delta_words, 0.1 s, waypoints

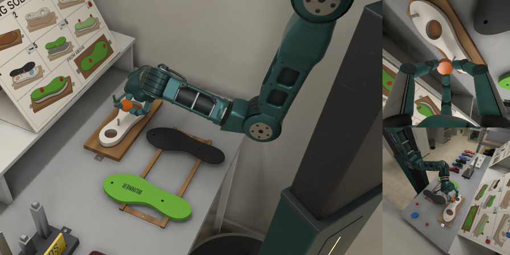R -123 814 896, -43 87 24, -11 21 -97, 29, tips 0 -26 152, 19 11 152, -18 11 152. Base. Camera 934, 5 71 71, 100 -8 0

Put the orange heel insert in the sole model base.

R left 23 down 1 near 20 tipnear 6 ccw 4 tipright 12 close 15t500515494i482490491m519489490 B500500500
